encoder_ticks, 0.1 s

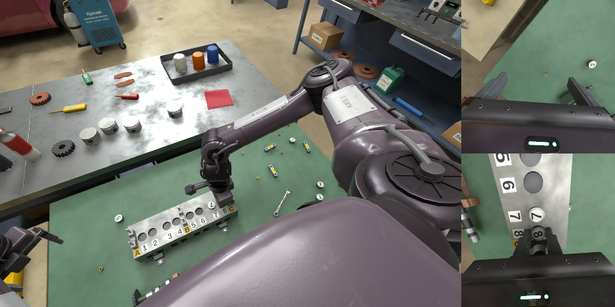R joints 74 45 -113 104 -59 -19 -114, 378 -192 93, 0 0 -100, 98 -17 0, 26. L joints 12 -6 22 99 -29 -110 36, 479 305 182, 0 0 -100, 50 -87 0, 110. Torso joints 834. Base. Head -36 54. Camera 115 -43 790, 47 -35 -81, -59 -81 0
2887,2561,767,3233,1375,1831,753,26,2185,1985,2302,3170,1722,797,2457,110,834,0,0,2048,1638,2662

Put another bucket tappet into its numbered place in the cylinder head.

2887,2559,766,3233,1376,1826,755,40,2185,1985,2302,3169,1722,797,2457,110,833,0,0,2048,1639,2662
